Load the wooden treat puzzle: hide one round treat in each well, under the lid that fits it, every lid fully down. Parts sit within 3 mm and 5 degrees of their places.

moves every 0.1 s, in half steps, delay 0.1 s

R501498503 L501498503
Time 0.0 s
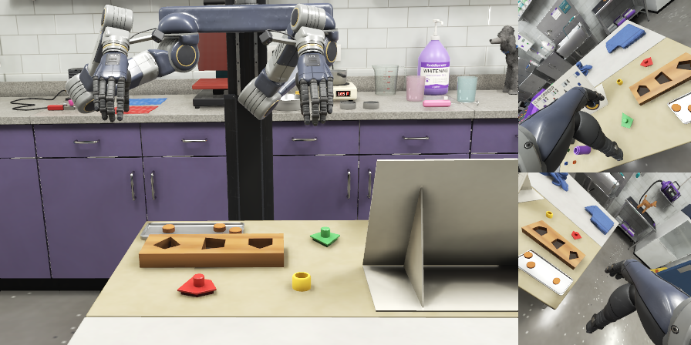C515 R420558608500600500503500400096t515488623i521606624m504606625r487607622l472604602e380556680 L528560592500600500497500600096t515512623i521394624m504394625r487393622l472396602e502561666

hold
Li501500500r500511501l500502501
L503500503i502500500m501500500r500542494l502524507
Li502500500m502500500r502563467l506554496
Lr503551448l507561468
Ll505539455
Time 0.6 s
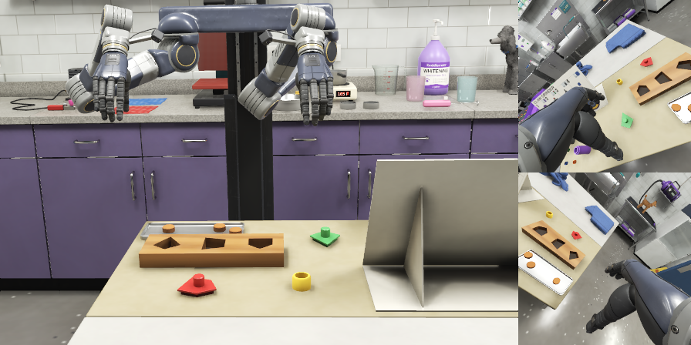C515 R420558608500600500503500400096t515488623i521606624m504606625r487607622l472604602e380556680 L528560592500600500497500600096t515512623i523395624m505394625r488450603l476437606e502561666

Ll501511465
Ll500499484
Lr500499495l500499494
Rm500498500 Ll501500497
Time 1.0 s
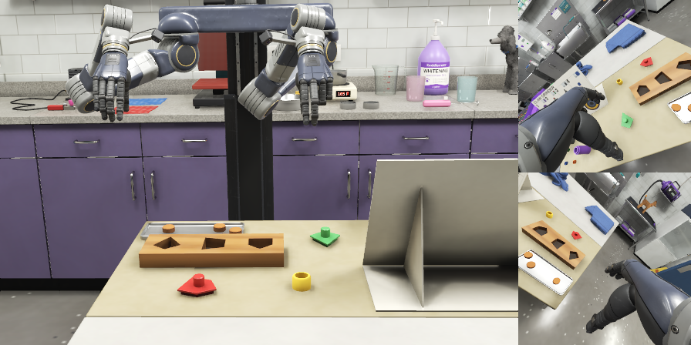C515 R420558608500600500503500400096t515488623i521606624m504606625r487607622l472604602e380556680 L528560592500600500497500600096t515512623i523394624m506394625r490461570l478461562e502561666

Ri498500500m500481499r500489501l500498501
Ri496500500m500456485r500458494l502476507
Ri495500500m502445462r502437467l506446496
Rm502459456r503449447l507439468
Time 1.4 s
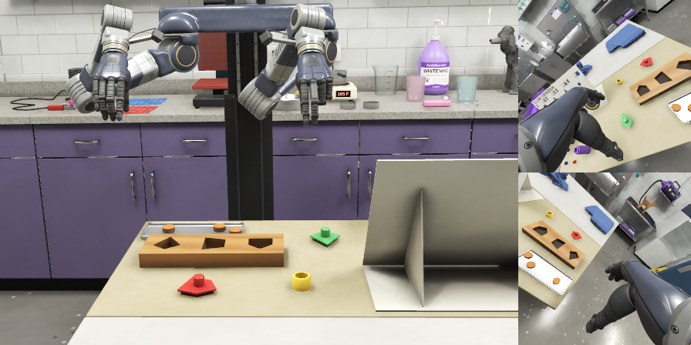C515 R420558608500600500503500400086t515488623i518605624m504572617r487577620l473589608e380556680 L528560592500600500497500600096t515512623i523394624m506394625r490460566l479461560e502561666

Ri498500500m502482469r502477457l505461455
Rl501488464
Rm500499494r500500496l500500486
Rm500500495r500500498l500502495
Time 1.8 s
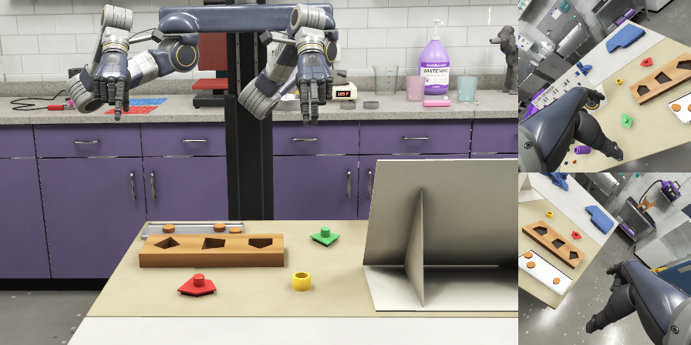C515 R420558608500600500503500400072t515488623i516605624m506544579r490540571l479538566e380556680 L528560592500600500497500600096t515512623i523394624m506394625r490460566l479461560e502561666

Rr500500498l500501497 B503501500
Rr500500498 B511503500
Rr500500498l501500498 B522506500
Rr500500498l501500499 B532509500
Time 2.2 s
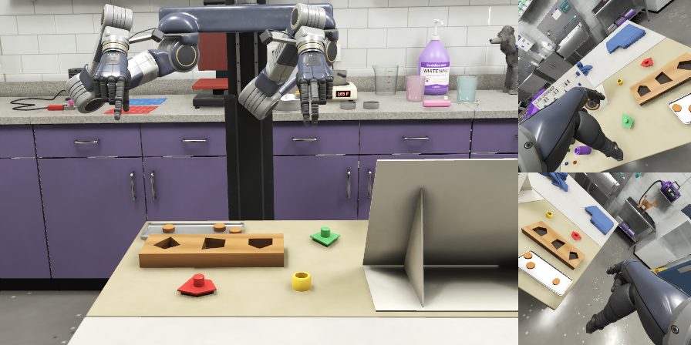C515 R420558607500600500503500400072t515488623i515605624m506544574r490540569l478539560e381556678 L528560591500600500497500600096t515512623i523394624m506394625r490460566l479461560e503561664

B540512500
B546514499
Rr500501499 B549515499
B550514500
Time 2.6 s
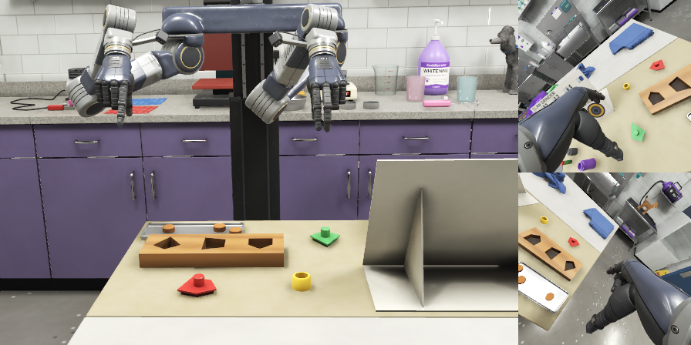C515 R426559586500600500503500400072t515488623i515605624m506544574r490540567l479539559e388556656 L535560570500600501497499600096t515512623i523394624m506394625r490460566l479461560e510561642

B548514500
B544513500
B537511500
B529508500
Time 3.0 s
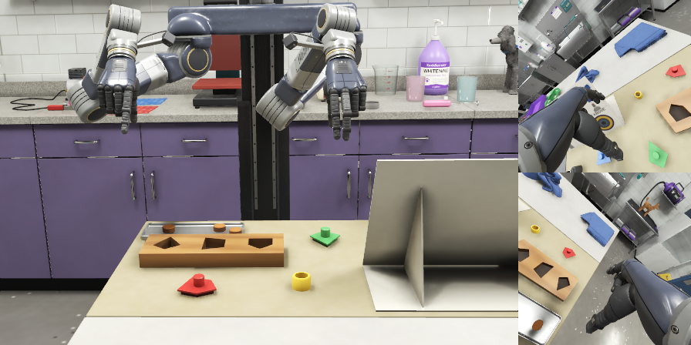C515 R433559566500600500503500400072t515488623i515605624m506544574r490540566l479539559e394556637 L542560550500600501497499600096t515512623i523394624m506394625r490460566l479461560e516561623

B519505499
B508502500
hold
hold
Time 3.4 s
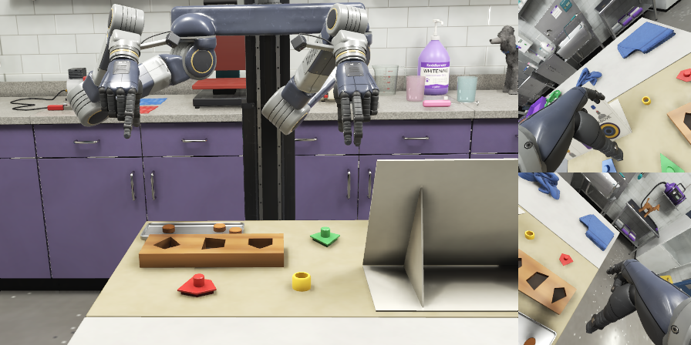C515 R435559559500600500503500400072t515488623i515605624m506544574r490540566l479539559e395556632 L544560543500600501497499600096t515512623i523394624m506394625r490460566l479461560e517561618

hold
hold
hold
hold
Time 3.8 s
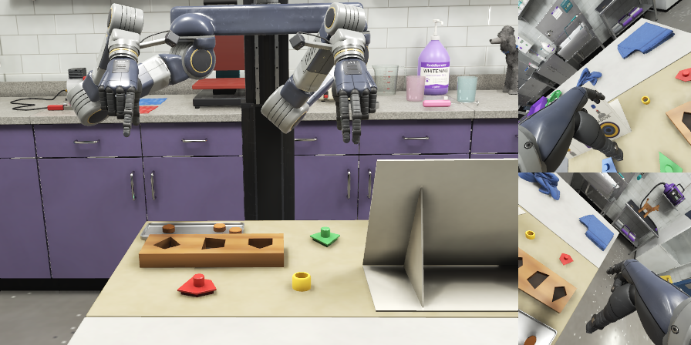C515 R435558560500600500503500400072t515488623i515605624m506544574r490540566l479539559e395556632 L544560544500600500497500600096t515512623i523394624m506394625r490460566l479461560e518561618

hold
hold
hold
R505512510500498500500t500502501i500498501 L517508506500508500500t500498501i501504501m500502500
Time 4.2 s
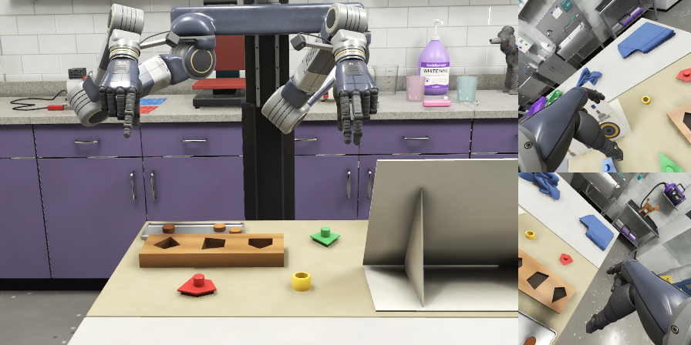C515 R435558560500600500503500400072t515488623i515605624m506544574r490540566l479539559e395556632 L544560544500600500497500600096t515512623i523394624m506394625r490460566l479461560e518561618

R509528522500496500500t500510501i500490501 L534520512500518500500t500490501i501514501m500511500
R514552539500492500500t500512501i500488501 L561536520499532502500t500489501i500514501m500512500
R519576555499488502500t500513501i500488501 L581548527499548502500t500486501i500511500m500512500
R522590566499486502500i500488500e510580575 L593554529500558500500t500488500i500511500m500512500
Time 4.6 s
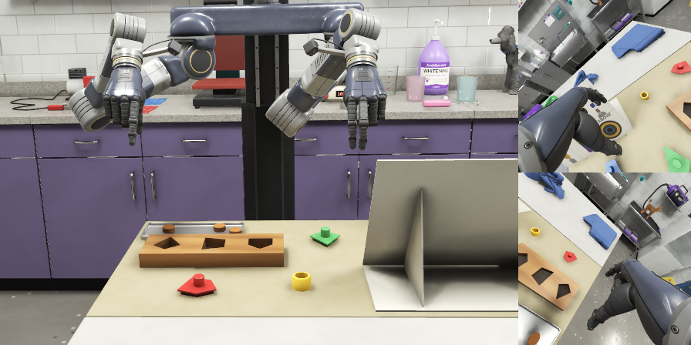C515 R437567565500600500507500400057t515497624i516594625m506544574r490540566l479539559e396567640 L553566547500600500516500599080t515502624i524408626m506405625r490460566l479461560e525565614

R523596571500484500500i500487500e519582589 L593556529500562500500t500488500i500511500m500512500
R523600571500482500500t500503498i500489500e534586598 L590556528500564500500t500488500i500511500m500512500
R523602569500482500500t500508499i500488500e550584603 L590558528500564500500t500489500i500512500m500512500e565480465
R522600566502484501500t500510500i500488500 L590560528500562500500t500490500i500505500m500511500e536428455
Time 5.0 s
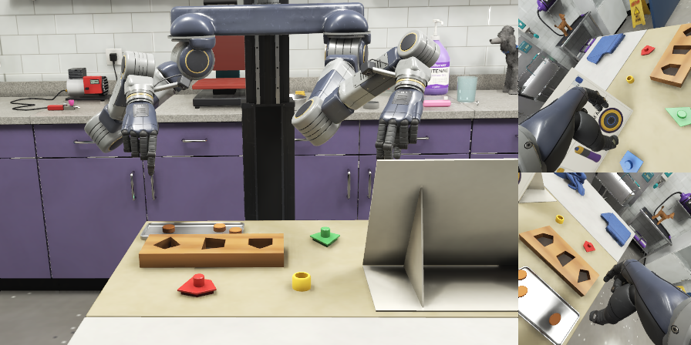C515 R441589581500600500520500402042t515505625i516580626m506544574r490540566l479539559e403586662 L573579553500600501559499581052t515487625i524421626m506419625r490460566l479461560e541565607

R518596559502484501500t500511500i500488500 L581562527500562500500t500492500i500505500m500505500e536410455
R514586547501486498500t500511500i500495500 L568560523498556499500t500498500m500504500e551438469
R512574534500490500500t500510500i500496500 L557558519499546497500t500501500i500501500m501500500e557474481
R508554515499494502500t500510500i499498500e487482544 L540548513499530497500t500494499i500505499m500505499r500500499l500500499e541490491
